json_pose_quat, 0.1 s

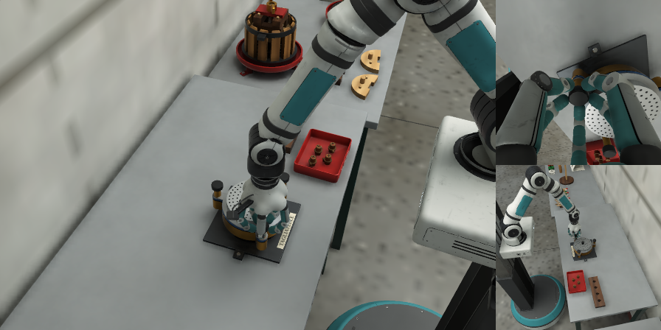R 474 173 109, 0 0 -100, 27 -96 0, 29, tips 0 -23 146, 21 -8 146, 15 17 146, -12 19 145, -21 -6 146. Base. Camera 230 870 1010, 27 -67 -69, -92 -39 2
{"arm": {"position": [0.474, 0.173, 0.109], "rotation": [0.002, 0.991, 0.137, -0.002], "gripper": 0.029, "thumb": [0.000, -0.023, 0.146], "index": [0.021, -0.008, 0.146], "middle": [0.015, 0.017, 0.146], "ring": [-0.012, 0.019, 0.145], "little": [-0.021, -0.006, 0.146]}, "base": [0.000, 0.000, 0.000]}

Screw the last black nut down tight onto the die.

{"arm": {"position": [0.474, 0.174, 0.122], "rotation": [-0.002, 0.989, 0.146, -0.002], "gripper": 0.048, "thumb": [0.000, -0.032, 0.146], "index": [0.032, -0.010, 0.146], "middle": [0.020, 0.027, 0.146], "ring": [-0.020, 0.027, 0.145], "little": [-0.030, -0.010, 0.146]}}
